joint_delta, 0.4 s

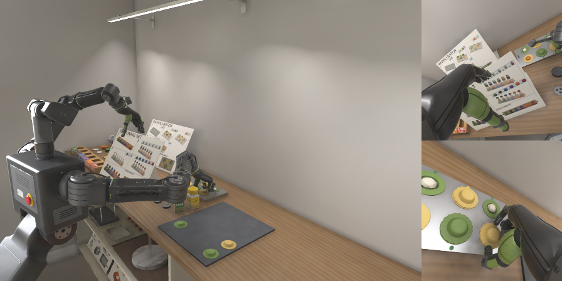R joints 86 45 -82 84 51 -82 71, 619 -303 20, 0 0 -100, 85 -52 0, 31, tips 15 16 108, 16 78 108, 6 45 64, -10 42 58, -22 41 52. L joints 134 14 -85 88 96 -97 75, 427 -12 317, 0 0 -100, -100 0 0, 96, tips 15 12 123, 21 -106 124, 4 -106 125, -13 -107 122, -28 -104 102. Torso joints 332. Base. Camera -457 -1135 645, 78 58 -25, 60 -80 3

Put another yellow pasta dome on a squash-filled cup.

R502500501500501498496504t499497503i499503504m500500500r500500500l501499501 B500500500
